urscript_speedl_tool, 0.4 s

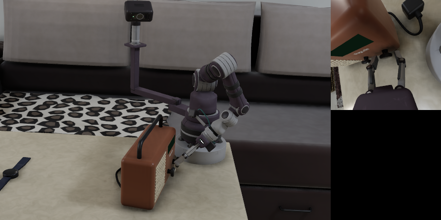R 71 619 1253, -70 71 -6, 23 30 93, 42. Camera 667, 1 35 94, 100 -4 0

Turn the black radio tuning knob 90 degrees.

speedl(in_tool([-0.007, -0.017, -0.109, 0.00, 0.00, 0.00]), a=5)
rq_move(91)
